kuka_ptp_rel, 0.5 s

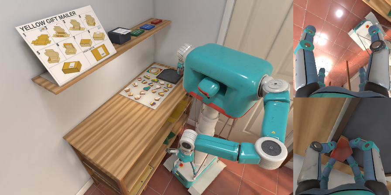R joints -41 0 98 91 35 -101 -17, -306 -549 852, -5 4 -100, 0 -100 -4, 32, tips 0 -24 123, 27 0 123, 0 22 123, -28 0 122. L joints 71 38 -78 92 -101 79 -23, 462 139 952, 0 0 -100, 0 -100 0, 126, tips 0 73 123, 73 0 123, 0 -73 123, -73 0 123. Torso joints 557. Base. Camera 851 364 1797, -45 -60 -66, -77 63 -5

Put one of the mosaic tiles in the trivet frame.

R: PTP_REL {A1 0.00, A2 -0.04, A3 0.00, A4 -0.03, A5 0.00, A6 0.06, A7 -0.05}
R: GRIP(41.3)
R: SET_thumb({thumb_x 0.0, thumb_y -18.1, thumb_z 5.0})
R: SET_index({index_x 20.0, index_y 3.0, index_z 5.3})
R: SET_middle({middle_x -1.0, middle_y 16.9, middle_z 5.5})
R: SET_ring({ring_x -18.7, ring_y 3.0, ring_z 5.2})
